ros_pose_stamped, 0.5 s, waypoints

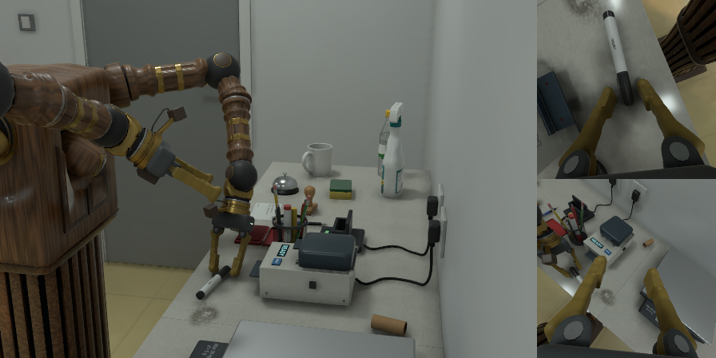R 432 -89 276, 71 38 -59, 48 -88 0, 60. L 404 101 18, -8 -46 -88, -98 17 0, 35. Camera 776 -1144 655, -20 93 -32, 98 21 -1
right_pose: {position: {x: 0.4322, y: -0.0889, z: 0.2764}, orientation: {x: -0.865, y: -0.219, z: -0.437, w: 0.109}}
right_gripper: {position: 0.0603}
left_pose: {position: {x: 0.4040, y: 0.1007, z: 0.0184}, orientation: {x: 0.624, y: -0.743, z: 0.157, w: 0.186}}
left_gripper: {position: 0.0346}

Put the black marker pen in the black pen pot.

right_pose: {position: {x: 0.4325, y: -0.0893, z: 0.2762}, orientation: {x: -0.865, y: -0.219, z: -0.437, w: 0.109}}
left_pose: {position: {x: 0.4036, y: 0.0995, z: 0.0173}, orientation: {x: 0.625, y: -0.742, z: 0.153, w: 0.188}}
left_gripper: {position: 0.0000}
